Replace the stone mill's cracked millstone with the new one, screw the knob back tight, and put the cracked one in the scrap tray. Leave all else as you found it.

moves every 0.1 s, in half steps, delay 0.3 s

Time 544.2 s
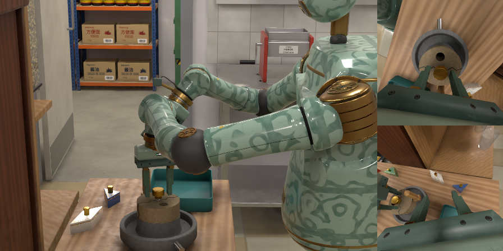C517 R472630658437572471458500591055e561618712 L481652611500600500401500485046e504599542

L503500500500604497475
L500500500500522500500
L500500500500432503500
L500498500500386503500
L500498500501378501500
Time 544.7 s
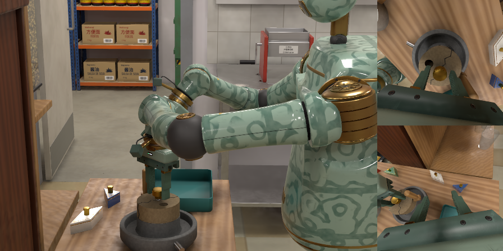C517 R472630657437572471458500591055e561618712 L481652611500600500429501571031e502591542

L500496500500376500500
L500496500500380500500
L501496501499386501500e511532506
L503496500499392501500
L501498499500424500500e513534507
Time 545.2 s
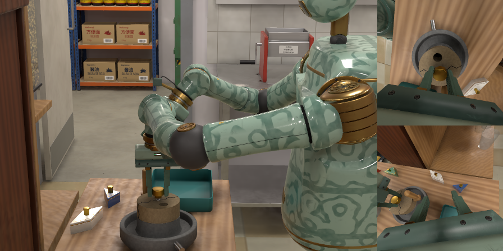C517 R472630657437572471458500591055e561618712 L481651611500600500405500470030e503598542

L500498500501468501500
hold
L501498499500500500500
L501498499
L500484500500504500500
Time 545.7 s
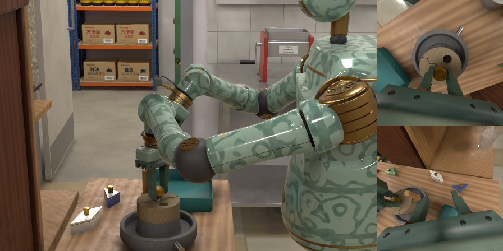C517 R472630657437572471458500591055e561618712 L481651611500600500434500425030e506604543

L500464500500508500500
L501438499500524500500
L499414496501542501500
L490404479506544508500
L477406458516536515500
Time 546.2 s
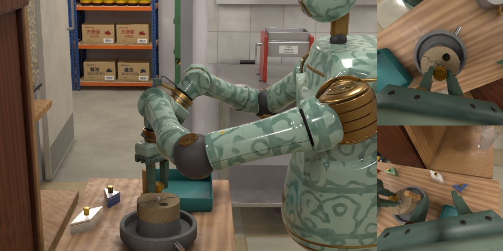C517 R471630657437572471458500591055e561618712 L481644611500600500428500431032e504599542

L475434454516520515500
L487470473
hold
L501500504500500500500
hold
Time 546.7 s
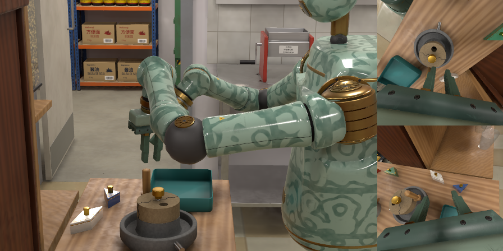C517 R472630657437572471458500591055e561618712 L477625603491599510413497452021e501590531

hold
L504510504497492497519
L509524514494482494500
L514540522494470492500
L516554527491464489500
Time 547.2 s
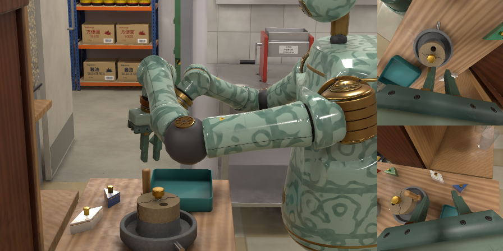C517 R472630657437572471458500591055e561618712 L477626603491599509414497450021e501590531

L514562522491466489500
L513564518493472493500
L510564513496482496500
L506560506499492499500
L503550503
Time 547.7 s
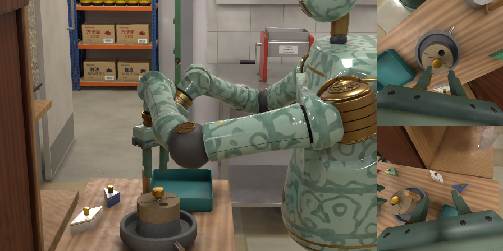C517 R472630657437572471458500591055e561618712 L481640609499600501431500428040e503597541

L501536501500500500500
L501518499
L501506499
hold
hold
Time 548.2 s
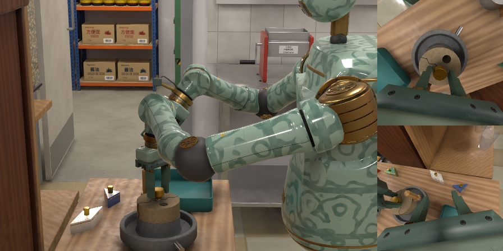C517 R472630657437572471458500591055e561618712 L481652611500600500434500425040e505604543

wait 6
L500500503500500500481
hold
hold
hold
hold
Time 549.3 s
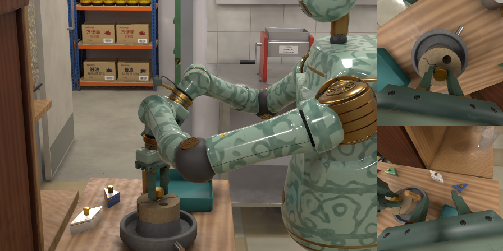C517 R472630657437572471458500591055e561618712 L481652611500600500434500425031e505604543

L500496500
L500492500
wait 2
L500492500500548500516
L500498500500600500500
L501502499500620500500
L501502499501620499500
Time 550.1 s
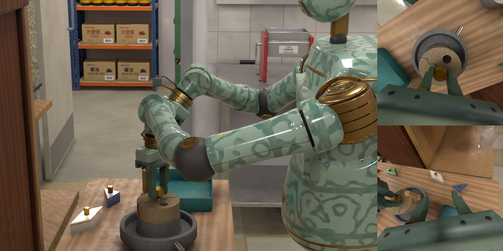C517 R472630657437572471458500591055e561618712 L481651611500600500431500428035e505604543

L501502499500622497500
L501502499499622499500
L500500500500620500500
L500500500500604500475
L501500499500522500500
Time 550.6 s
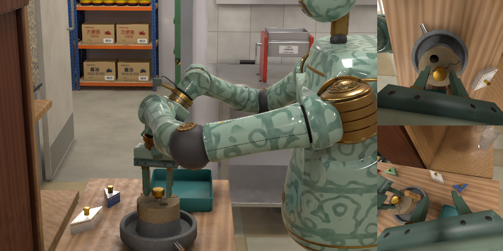C517 R472630657437572471458500591055e561618712 L481652611500600500404500529046e503596542

L503500500500432500500
L500498500500386500500
L500498500501378501500
L501496501501378501500
L500496500500380500500
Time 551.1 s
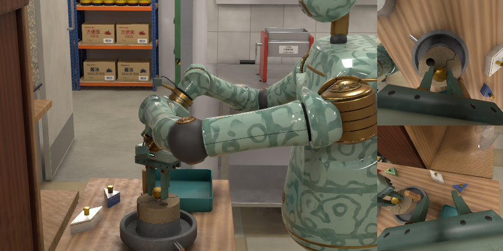C517 R472630657437572471458500591055e561618712 L481652611500600500412500547030e502593542

L500496500499386501500
L501496501499392501500e511532506
L500496500501424501500e513534507
L501498499500466500500
hold
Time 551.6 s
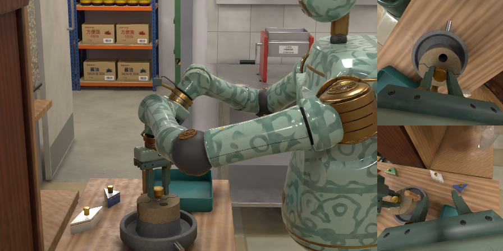C517 R472630657437572471458500591055e561618712 L481651611500600500424500435030e505602542

L500500500
hold
hold
L503484500501504501500
L503464500501510501500
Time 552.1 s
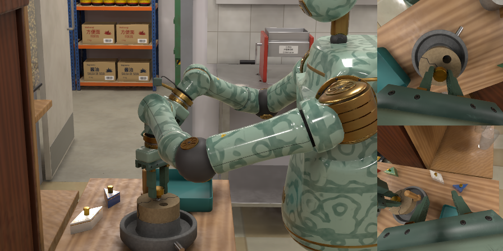C517 R472630657437572471458500591055e561618712 L481651611500600500434500424030e506604543

L499436499500524500500
L497414497500542500500
L490404479507546507500
L478406456516536515500
L465416433523520522500
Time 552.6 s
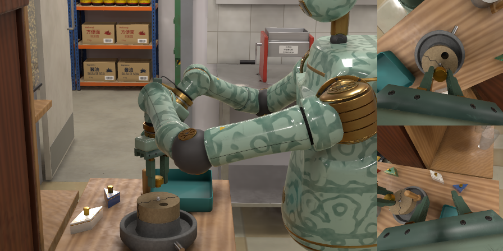C517 R472630657437572471458500591055e561618712 L481642610500600500425500434030e504599542

L458426420526508528500
R504502487 L455430414527502532500
R510506473501498499500 L452430411524500535500
R518510447501496496500 L452432409522498538500
R526516422503496494500 L452430409519498541500
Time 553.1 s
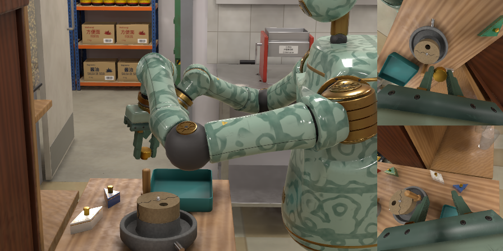C517 R472630657437572471458500591055e561618711 L471617593478595522413491452030e503590516

R529520408503494494500e460502475 L457434416515496539500
R529520408503494494500e454492478 L462440424510496535500
R523516430503496494500e460486484 L471456444507498527500
R516508455e472484492 L480470463506498517500
R508504477e484486499 L490482482503498508500
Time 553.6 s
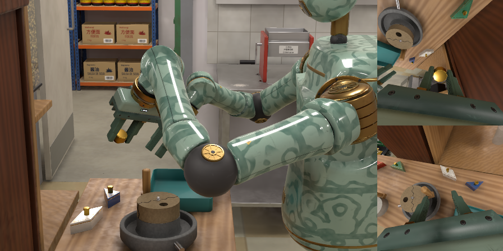C517 R478635637442576470454500589055e553619706 L459599570447577535421470447030e512592492

R504502493500498500500
L500498500500500503500
hold
L501500499500500500500
hold
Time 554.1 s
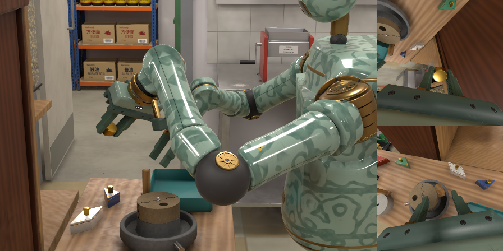C517 R480636630443577470453500588055e549616704 L457595565441571537424465446030e515592488

hold
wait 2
R494508494
R486522489e491500492
R473538482e484498487
R466546478500500500496e481502482
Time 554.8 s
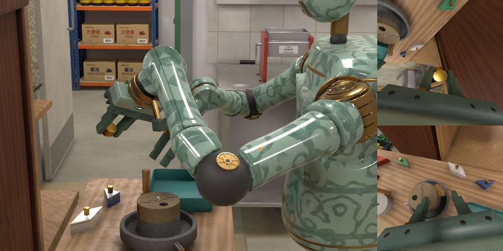C517 R480636630443577470453500588055e549616705 L456595565440571537424464446030e515592487

R466548478e481506479
R469544481500500500494e484508479
R477534486e490508482
R484522490e494506486
R494512494e497504494 Le499506504
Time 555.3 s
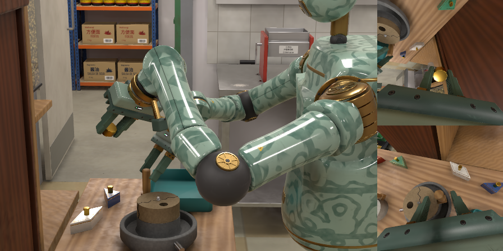C517 R471648625444577470453500588045e544618699 L456595565440571537424464446030e515592488

R499504499
hold
R500496500499500501467
hold
hold
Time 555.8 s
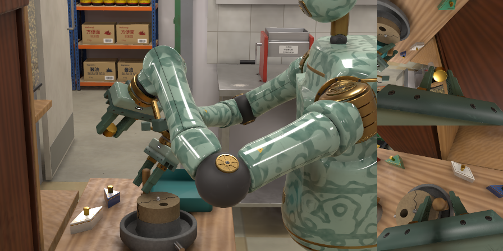C517 R468652623444577470453500588045e543618697 L456595565440571537424465446030e515593488

hold
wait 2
R503490500
R501480499499500499500
R501460499497500497500
R501442499494500497500
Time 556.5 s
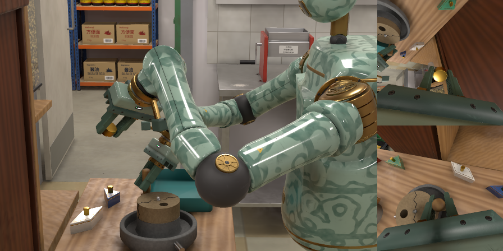C517 R468652623443577470453500588022e543619697 L456595565440571537424464446030e515593488

R503424500
R504420504494502500500
R507430527496504499500 L503498500
R515450554496508499500
R522474583497512500500
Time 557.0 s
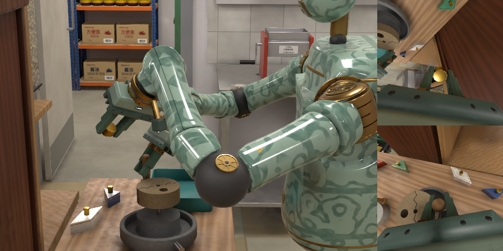C517 R468638624444577469453501588022e539612699 L456595565440571537424464446030e515593488

R528496600497514500500
R528508606496514499500
R527512607496514499500
R528520606499514499500
R528528603499514499500
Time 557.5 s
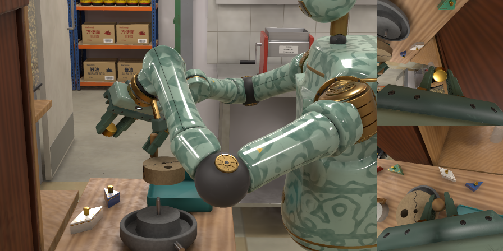C517 R474633645441577474462502592022e552607713 L456595565440571537424464446030e515593488

R529534599499514499500
R529536599499514499500
R528538597496514499500
R528538594496512499500
R527536587497512497500
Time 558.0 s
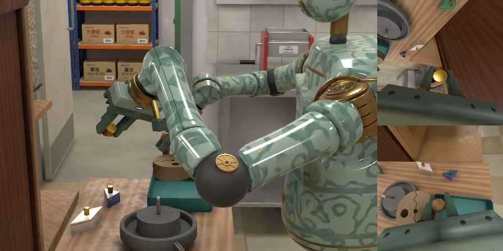C517 R481642673438576482474501596022e574601725 L456595565440571537424464446030e515593488

R524530579497510497500
R519520558497508497500
R513512538496506499500
R509502517
hold
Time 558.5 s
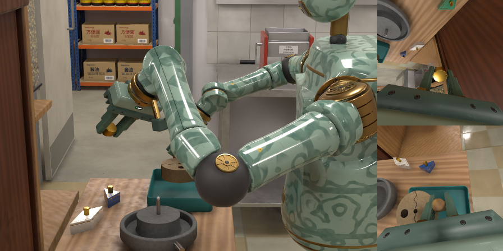C517 R486652695437577488483502599022e586592729 L456595565440571537424464446030e515593488

hold
hold
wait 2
R504494496
hold
hold
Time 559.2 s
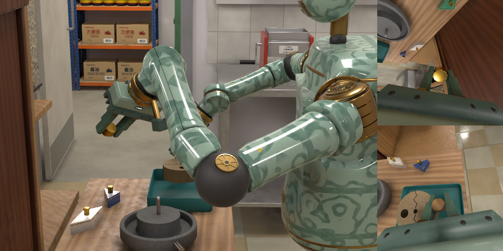C517 R487653697437577489485502599022e587591729 L456595565440571537424464446030e515593488

hold
R504510499
R503528500
R504546501
R506554503
R506546503
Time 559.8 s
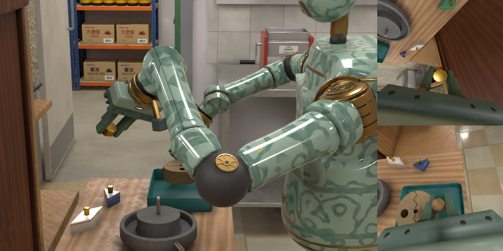C517 R487656697437577489485502599022e587592729 L456595565440571537424464446030e515593488

R506534500
R506520497497500500500
R506514497
hold
R506502497499500499500
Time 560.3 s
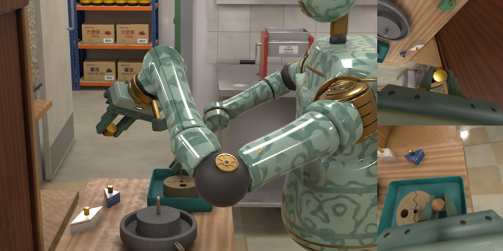C517 R487669699437577489485502599022e586599727 L456595565440571537424464446030e515593488

hold
hold
R503494500496500499500
hold
hold
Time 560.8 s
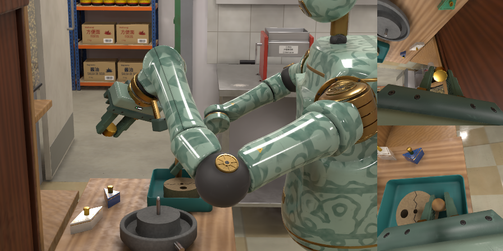C517 R487670699436576490485501599022e586600727 L456595565440571537424464446030e515593488

hold
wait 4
R504494499496500499514
R501498499500500500500
hold
hold
